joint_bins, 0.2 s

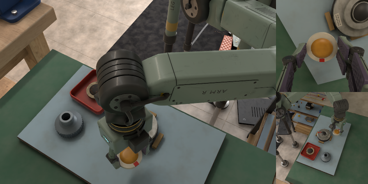R joints -59 106 77 106 71 97 61, 688 30 101, 1 1 -100, -93 36 0, 55. Torso joints 503. Camera 870 165 652, -49 -29 -82, -51 86 -1

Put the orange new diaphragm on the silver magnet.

120 139 129 141 118 118 42 105 128
